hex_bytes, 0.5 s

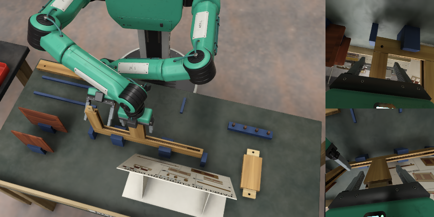R -100 1055 488, 0 100 0, 97 0 -26, 95. L -263 1116 542, -21 54 -82, 97 0 -25, 86. Base. Camera 1244, -1 88 47, 100 1 0

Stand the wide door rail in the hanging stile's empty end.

80080080080080080021C95DA5E62480392480215B800800800
